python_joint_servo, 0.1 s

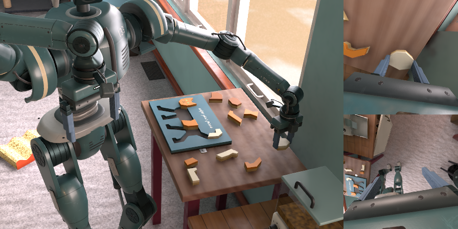R joints -20 138 39 106 -45 86 -141, 386 -250 494, 0 0 -100, 0 -100 0, 110. L joints 52 58 -71 52 -98 67 155, 465 540 56, -1 1 -100, 30 95 1, 56. Torso joints 455. Base. Camera 1052 -715 1070, -56 61 -56, 72 69 3
right.servo_j([-0.344, 2.400, 0.676, 1.855, -0.787, 1.505, -2.456])
right.gripper.move(0.110)
left.servo_j([0.909, 1.009, -1.245, 0.909, -1.705, 1.177, 2.712])
left.gripper.move(0.056)
torso.move(0.455)
base.move(0.000, 0.000, 0.000)

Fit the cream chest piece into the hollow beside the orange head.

right.servo_j([-0.343, 2.400, 0.676, 1.856, -0.787, 1.505, -2.455])
left.servo_j([0.845, 1.167, -1.244, 1.164, -1.693, 1.158, 2.800])
left.gripper.move(0.051)
